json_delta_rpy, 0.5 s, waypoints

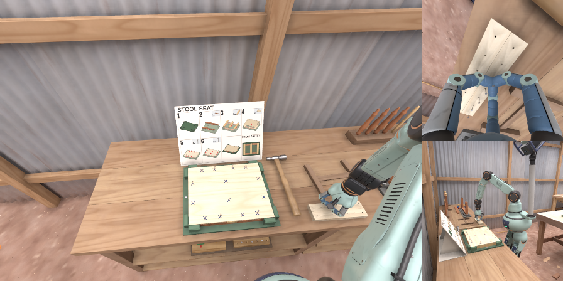R 313 -316 810, 0 0 -100, 100 -2 0, 0, tips 0 -5 132, 6 4 132, -5 4 133. Base. Head -5 48. Camera 48 203 1564, 67 -6 -74, -9 -100 0

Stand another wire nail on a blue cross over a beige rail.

{"arm": {"position": {"x": 0.0, "y": 0.0, "z": 12.8}, "grip": 0.14, "thumb": {"thumb_x": 0.0, "thumb_y": 18.1, "thumb_z": -16.0}, "index": {"index_x": -23.5, "index_y": -12.9, "index_z": -25.5}, "middle": {"middle_x": 23.5, "middle_y": -14.9, "middle_z": -27.5}}, "base": {"forward": 0.0, "left": -0.1, "turn_left": 0.0}}
